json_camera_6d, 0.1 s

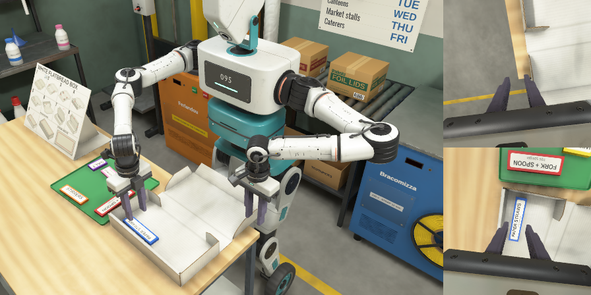R -270 202 1202, 0 81 59, 66 -45 61, 42. L 102 212 1162, 1 80 60, -72 -40 56, 35. Base. Camera 1784, -2 -80 -59
{"right": {"position": [-0.270, 0.202, 1.202], "rotation": [-0.754, -0.388, 0.530, 0.657, -0.446, 0.608], "gripper": 0.042}, "left": {"position": [0.102, 0.212, 1.162], "rotation": [-0.694, 0.437, -0.572, -0.720, -0.405, 0.564], "gripper": 0.035}, "base": [0.000, 0.000, 0.000]}

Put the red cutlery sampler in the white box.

{"right": {"position": [-0.282, 0.181, 1.207], "rotation": [-0.851, -0.346, 0.395, 0.522, -0.472, 0.711], "gripper": 0.060}, "left": {"position": [0.101, 0.212, 1.162], "rotation": [-0.694, 0.437, -0.572, -0.720, -0.405, 0.564], "gripper": 0.035}, "base": [0.000, 0.000, 0.000]}
